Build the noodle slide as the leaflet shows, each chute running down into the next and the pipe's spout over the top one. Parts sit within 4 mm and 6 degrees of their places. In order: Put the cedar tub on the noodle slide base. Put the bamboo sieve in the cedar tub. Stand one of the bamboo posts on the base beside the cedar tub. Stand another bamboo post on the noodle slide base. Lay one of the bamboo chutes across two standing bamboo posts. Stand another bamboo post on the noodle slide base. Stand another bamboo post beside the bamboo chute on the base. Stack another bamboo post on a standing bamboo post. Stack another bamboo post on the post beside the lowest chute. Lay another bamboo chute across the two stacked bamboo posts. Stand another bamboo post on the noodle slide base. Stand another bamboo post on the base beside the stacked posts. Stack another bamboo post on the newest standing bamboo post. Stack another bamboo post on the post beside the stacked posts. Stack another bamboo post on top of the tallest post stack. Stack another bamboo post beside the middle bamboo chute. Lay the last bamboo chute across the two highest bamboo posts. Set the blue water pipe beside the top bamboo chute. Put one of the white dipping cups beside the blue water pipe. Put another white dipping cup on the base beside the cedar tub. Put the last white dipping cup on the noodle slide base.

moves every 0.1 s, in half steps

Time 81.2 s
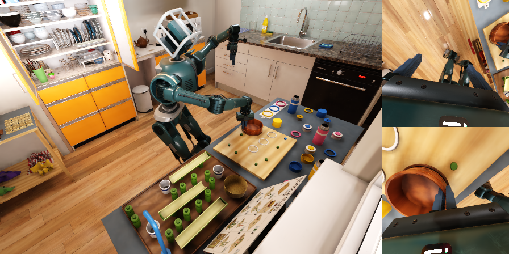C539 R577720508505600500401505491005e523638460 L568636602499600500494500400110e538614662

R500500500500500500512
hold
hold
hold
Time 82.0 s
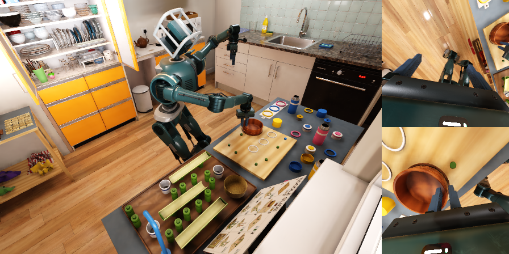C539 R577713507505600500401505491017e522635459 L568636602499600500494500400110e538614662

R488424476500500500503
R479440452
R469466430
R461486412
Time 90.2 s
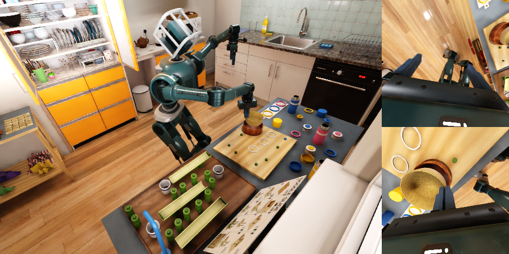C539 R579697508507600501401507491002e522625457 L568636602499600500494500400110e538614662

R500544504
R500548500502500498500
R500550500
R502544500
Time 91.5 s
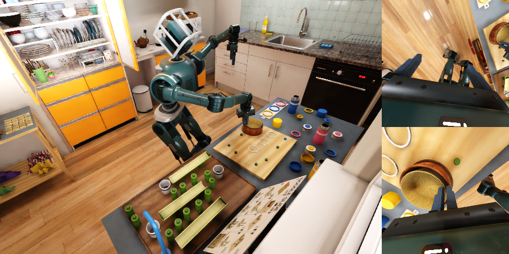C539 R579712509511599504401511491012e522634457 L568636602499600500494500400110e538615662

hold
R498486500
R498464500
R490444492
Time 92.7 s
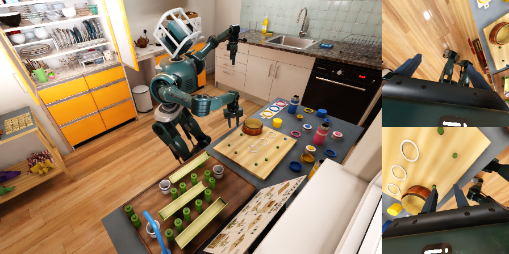C539 R552698485510599499401510496043e500621431 L568636602499600500494500400110e538614662

R413500423496506504500
R413500423496506502500e405492451
R413502425496506502500
R413502425496506504500
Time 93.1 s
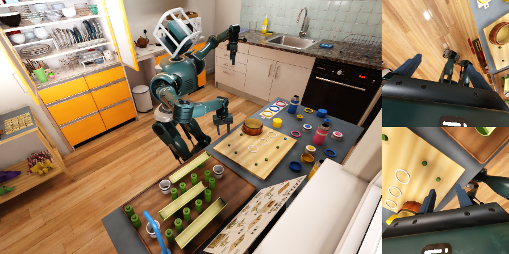C539 R534698469509600496400509501047e479620420 L568636602499600500494500400110e538614662

R413502425496506504500
R415500425496506502500
R415500425496506502500
R413500425496508504500
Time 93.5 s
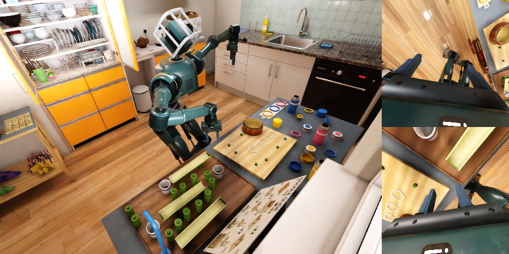C539 R516698453507600494400507505047e453624415 L568636602499600500494500400110e538614662

R413500425496508504500
R413500425496506502500
R413500423496506502500
R413500423496506502500e377544554
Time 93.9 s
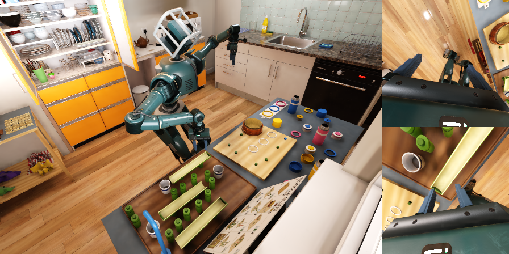C539 R498698437505599491401506509047e424631420 L568636602499600500494500400110e538614662

R413502423496506504500
R413502425496506504500
R413500425496506504500
R411500425496506502500e429528567
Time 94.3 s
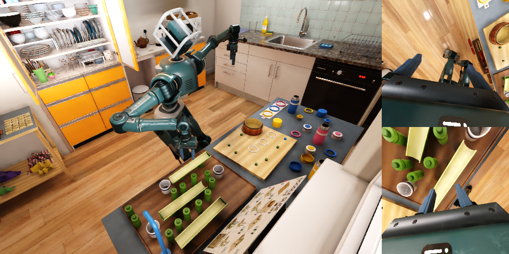C539 R479698421503599488401504513047e403638433 L568636602499600500494500400110e538614662

R413500425496506502500e443526561
R415500425496506502500e453514553
R413500425496506504500e461504546
R413500425496506502500e474506538
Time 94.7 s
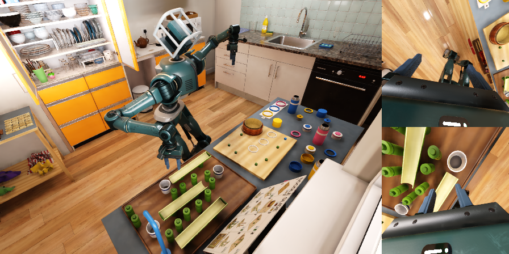C539 R463698407501599486402504517047e392642445 L568636602499600500494500400110e538614662

R413500425496506502500e480502530
R415500423496506502500e486502522
R415500425496506504500e492498512
R415500425496506504500e496498506
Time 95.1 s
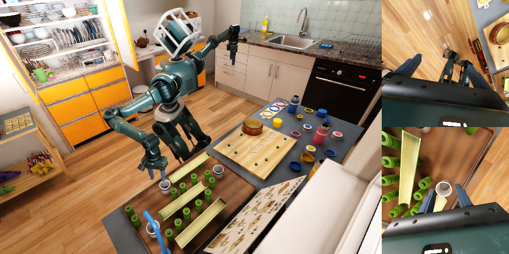C539 R443698389499599484402502522047e389642450 L568636602499600500494500400110e538614662

R413500425496506502500e498498502
R413498423496508502500e502498496
R413500425496508502500e508496486
R421504429496506504500e512498482
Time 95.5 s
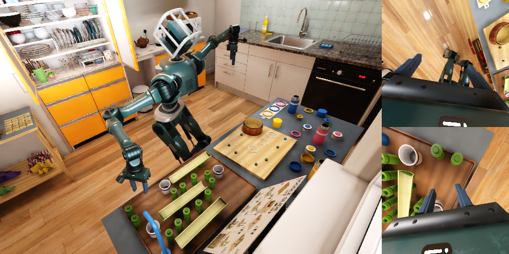C539 R424698374496598482404501527047e389642449 L568636602499600500494500400110e538614662

R431512435496504504500e514498480
R447524451e514504482
R466538468498502500500
R484538484498502500500
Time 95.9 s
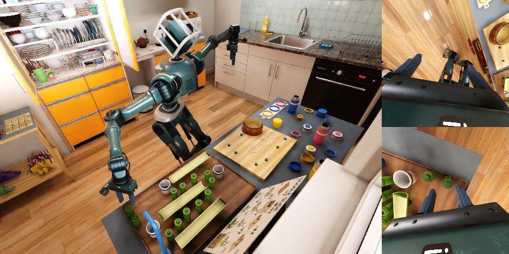C539 R413701364494598481404500529047e392642445 L568636602499600500494500400110e538614662

R496520494
hold
R502500500
hold
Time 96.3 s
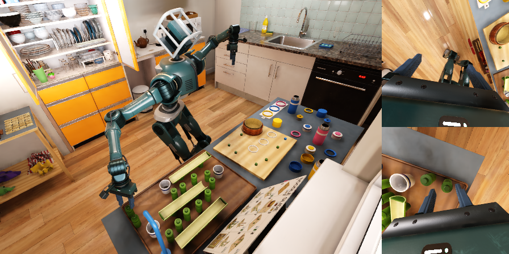C539 R411705363494598480404500529047e392643445 L568636602499600500494500400110e538614662

R500508498
R500522496
R500546496
R498574498e512522492
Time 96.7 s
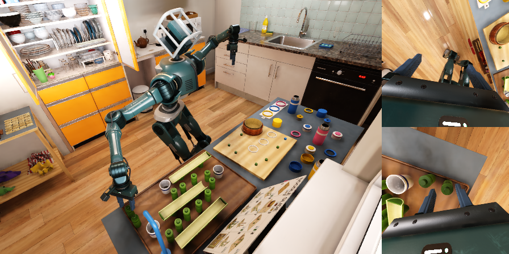C539 R411710362494598480404500529047e393643444 L568636602499600500494500400110e538614662

R498570500e512524492
R500542500
R500514500
hold
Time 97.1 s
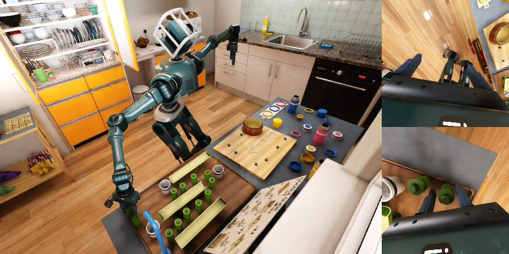C539 R411720362494598480404500529047e395646443 L568636602499600500494500400110e538614662

hold
R500500500500500500476
hold
hold
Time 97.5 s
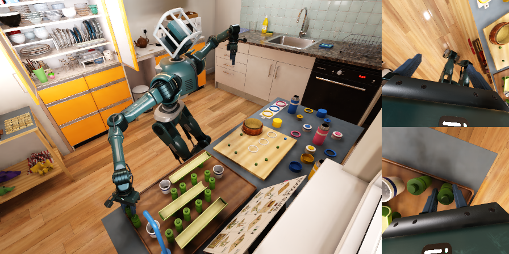C539 R411720362494598480404500529034e395647443 L568636602499600500494500400110e538614662

hold
hold
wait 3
R500474500
R502448502
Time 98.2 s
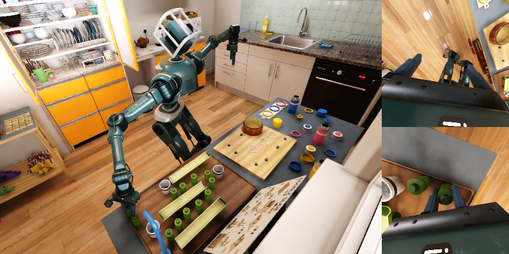C539 R411718362494598480404500529030e395646443 L568636602499600500494500400110e538614662

R514432514e484484514
R530432526e482490520
R551448543500502502500e482492522
R569470557e484492520
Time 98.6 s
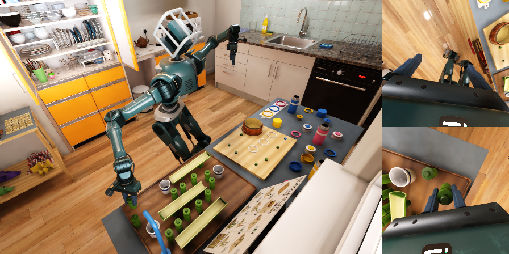C539 R415706366494598480404501529030e391643447 L568636602499600500494500400110e538614662

R581484567502502500500e488496516
R587490571e492500512
R589492573502502500500e498496502
R589492575e502498496
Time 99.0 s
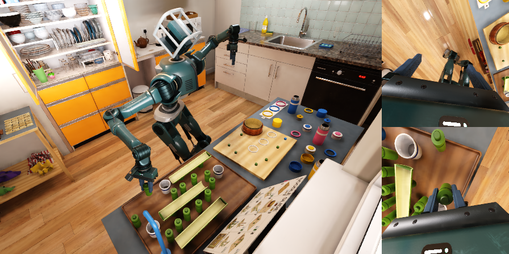C539 R435702382493598480405500531030e389642449 L568635602499600500494500400110e538614662

R589494573500502500500e508500488
R589496573e514500480
R589496573502502500500e520496470
R589496573502504500500e530496460
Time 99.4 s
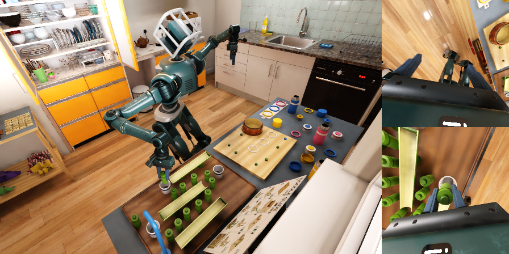C539 R453701397493598480405500532030e392642445 L568636602499600500494500400110e538614662

R589496573e537496454
R589498573
R589496573500502498500
R589496573
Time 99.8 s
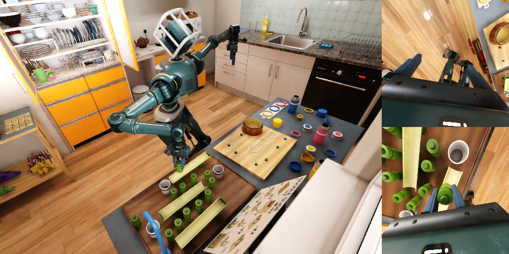C539 R472700413493598480406500534030e402639434 L568636602499600500494500400110e538614662

R589496573502502500500
R589496573502502500500
R589496571500504500500
R587496573
